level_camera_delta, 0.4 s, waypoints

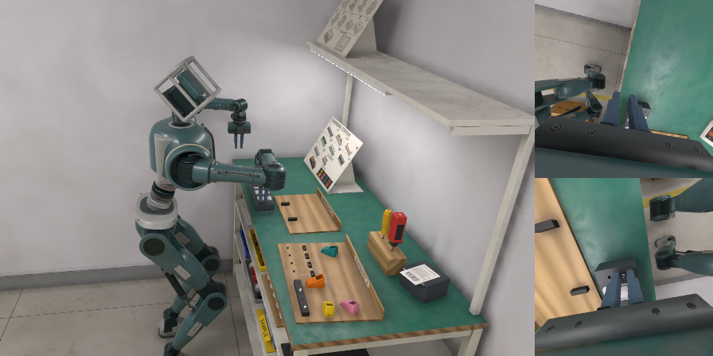R 27 935 1780, 0 100 0, -98 0 -18, 12. L -104 816 2120, 0 100 0, 98 0 18, 16. Base. Camera 997, 2 42 91, 100 -5 0

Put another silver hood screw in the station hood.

R501493494500500500511 B500500500
